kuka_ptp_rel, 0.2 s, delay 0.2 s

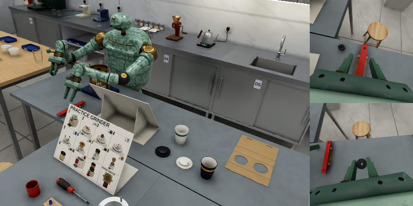R joints 57 40 -21 116 89 -125 -110, 589 -276 185, 60 10 -80, 17 -99 1, 28. L joints 81 1 -61 69 59 -103 -93, 689 -5 112, 59 0 -81, 0 -100 0, 50. Torso joints 226. Base. Camera 1545 1176 939, -73 -44 -52, -54 84 5

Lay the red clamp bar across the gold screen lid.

R: PTP_REL {A1 -0.02, A2 -0.01, A3 0.03, A4 -0.03, A5 -0.02, A6 0.03, A7 -0.05}
R: GRIP(18.4)
L: PTP_REL {A1 -0.03, A2 -0.89, A3 -0.39, A4 -2.18, A5 -0.94, A6 1.96, A7 -0.96}
